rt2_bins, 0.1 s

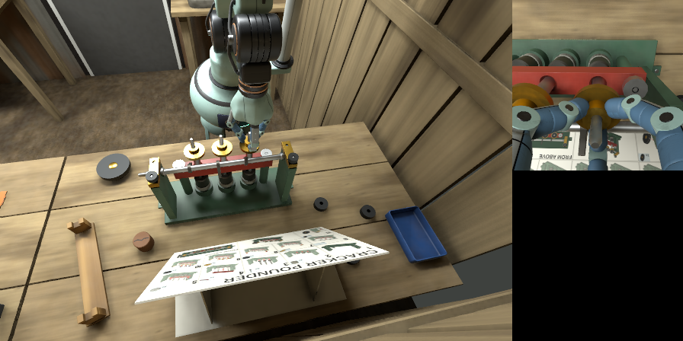R 348 -6 219, 2 -3 -100, 50 86 -1, 18, tips 0 -17 145, 14 8 145, -15 9 146. Base. Camera 754 -89 685, -55 14 -82, 19 98 4

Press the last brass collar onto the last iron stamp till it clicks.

0 128 128 128 128 128 128 249 128 120 133 137 133 136 118 134 137 128 128 128
